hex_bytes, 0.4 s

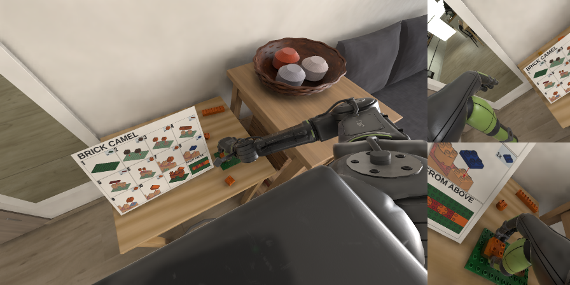R 50 683 362, -1 100 0, -45 -1 89, 26, tips 15 26 124, 23 66 125, 6 67 125, -10 42 56, -22 41 51. L -406 209 7, 0 100 0, 44 0 -90, 96, tips 15 12 123, 21 -106 124, 4 -106 125, -13 -107 122, -28 -104 102. Base. Head -26 58. Camera 1425, 0 85 53, 100 0 0

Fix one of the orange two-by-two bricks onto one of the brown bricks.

8077FE8597F58007FDE1C8038088068008008008008008008008008008008008007FE8097FE800800800000800800800800800800800800800800800800800800800800800800800800
